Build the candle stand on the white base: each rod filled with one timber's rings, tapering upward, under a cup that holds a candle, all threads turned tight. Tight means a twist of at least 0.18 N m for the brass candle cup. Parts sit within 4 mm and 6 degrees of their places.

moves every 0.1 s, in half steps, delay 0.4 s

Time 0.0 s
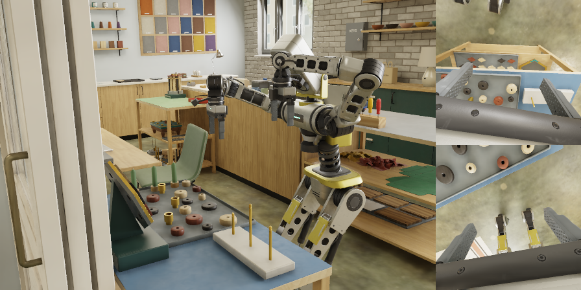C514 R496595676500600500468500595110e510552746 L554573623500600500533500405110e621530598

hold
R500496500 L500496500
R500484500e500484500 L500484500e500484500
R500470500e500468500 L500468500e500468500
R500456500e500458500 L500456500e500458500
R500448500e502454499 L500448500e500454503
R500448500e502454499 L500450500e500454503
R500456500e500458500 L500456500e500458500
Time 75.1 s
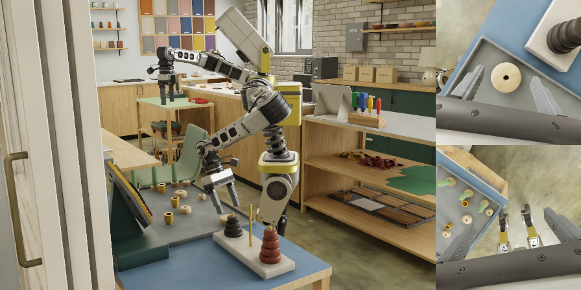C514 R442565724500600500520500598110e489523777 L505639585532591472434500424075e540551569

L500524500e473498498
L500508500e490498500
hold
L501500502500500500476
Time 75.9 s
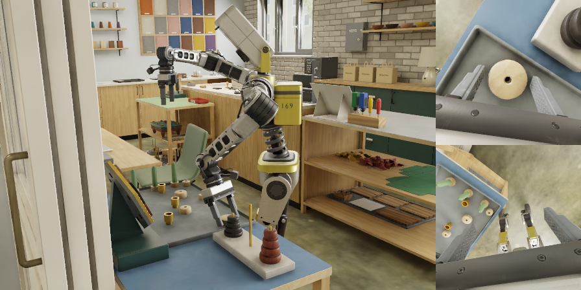C514 R442565724500600500520500598110e489522777 L505650585532591472435500424075e530551569

hold
L500476500500500500504
L500450497
L500424487
L500408474
L503406455
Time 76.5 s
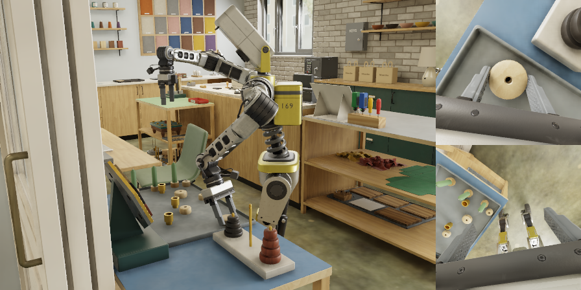C514 R442565724500600500520500598110e489522777 L505650585532591472435500424057e530551569

L505416438e572490517
L506430419e559494517
L504442408e547492514
L505448402e531490511
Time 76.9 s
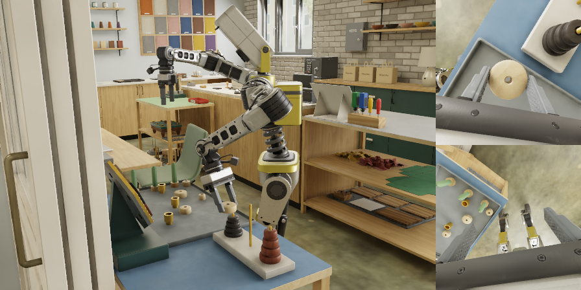C514 R442565724500600500520500598110e489522777 L505635583532591473435500424058e543548570

L508452403e520490510
L516456404e519494508
L526460406
L545474411
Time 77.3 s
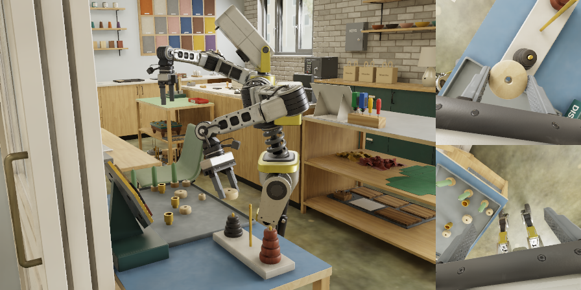C514 R442565724500600500520500598110e489522777 L506618564532591473435500424058e557546573

L559490423
L554504445
L538514468
L517512486
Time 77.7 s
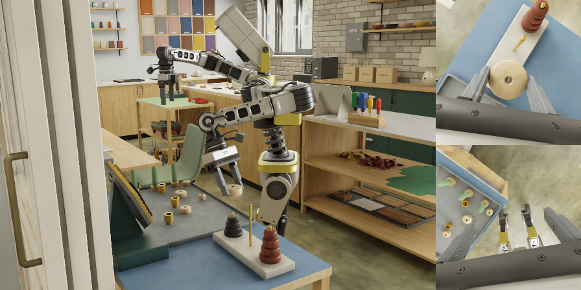C514 R442565724500600500520500598110e489522777 L509609546532591473435500424058e560544575

L505504496
hold
hold
L498506501
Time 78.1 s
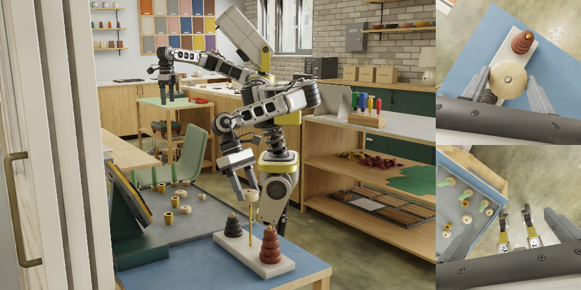C514 R442565724500600500520500598110e489522777 L519609533532591473435500424058e566543577

L498512501
L500516500e499512498
L500518500
L500530500
L500544500
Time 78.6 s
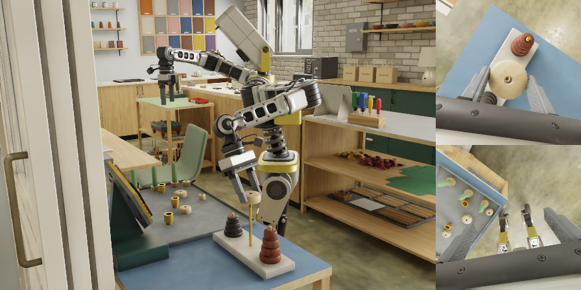C514 R442565724500600500520500598110e489522777 L520611533532591472434500424058e566543577

L499558498
L500568500
L500574500e485524491
L498574501
